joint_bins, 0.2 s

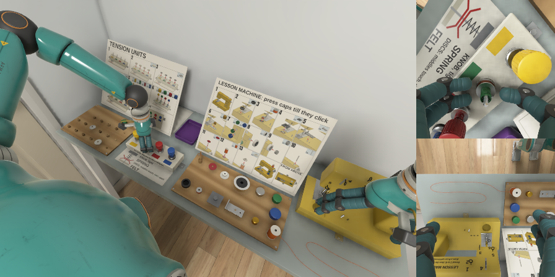R joints -52 104 90 105 -71 102 112, 355 -466 245, 0 0 -100, 0 100 0, 126, tips 0 -75 146, 12 74 147, -12 74 147. L joints 128 63 -121 116 -80 53 106, 440 178 29, 0 0 -100, 80 60 0, 34, tips 0 26 129, 12 -25 130, -12 -25 131. Torso joints 423. Base. Camera 78 -225 656, 61 25 -75, 44 -90 6

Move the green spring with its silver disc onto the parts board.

128 128 128 128 128 128 128 255 128 128 128 128 128 128 128 128 128 128 128 128 128 128 128 128 56 128 126 128 128 132 128 128 132 128 128 128 128 128
